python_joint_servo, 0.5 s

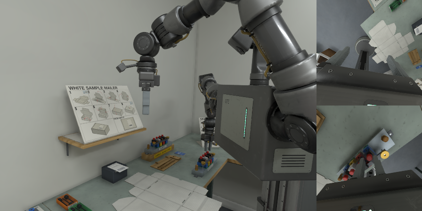R joints 14 111 -119 106 14 5 -29, -30 -672 118, 1 -1 -100, -94 -34 -1, 26. L joints 154 -6 -135 96 -27 58 -160, 457 10 518, 0 0 -100, 0 -100 0, 110. Torso joints 836. Camera 467 640 605, -8 -99 -12, -100 8 3
right.servo_j([0.241, 1.941, -2.073, 1.853, 0.239, 0.080, -0.511])
right.gripper.move(0.026)
left.servo_j([2.694, -0.106, -2.351, 1.678, -0.477, 1.019, -2.789])
left.gripper.move(0.110)
torso.move(0.836)

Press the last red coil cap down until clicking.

right.servo_j([0.251, 1.903, -2.090, 1.826, 0.252, 0.071, -0.499])
right.gripper.move(0.009)
left.servo_j([2.693, -0.106, -2.351, 1.679, -0.477, 1.018, -2.789])
